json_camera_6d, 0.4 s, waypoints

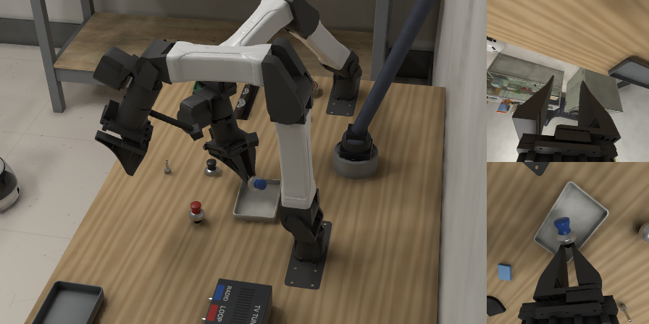R 15 36 1740, 27 90 36, -79 42 -45, 13. L -219 2 1601, -43 71 55, -3 60 -80, 48. Camera 1132, -3 -79 -61
{"right": {"position": [0.015, 0.036, 1.740], "rotation": [0.554, 0.159, -0.817, -0.789, 0.416, -0.453], "gripper": 0.013}, "left": {"position": [-0.219, 0.002, 1.601], "rotation": [0.902, 0.361, 0.237, -0.030, 0.601, -0.799], "gripper": 0.048}}

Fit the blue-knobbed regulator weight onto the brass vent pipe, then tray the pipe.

{"right": {"position": [0.015, 0.042, 1.741], "rotation": [0.550, 0.161, -0.819, -0.791, 0.414, -0.450], "gripper": 0.003}, "left": {"position": [-0.219, 0.002, 1.601], "rotation": [0.902, 0.361, 0.237, -0.030, 0.601, -0.799], "gripper": 0.048}}
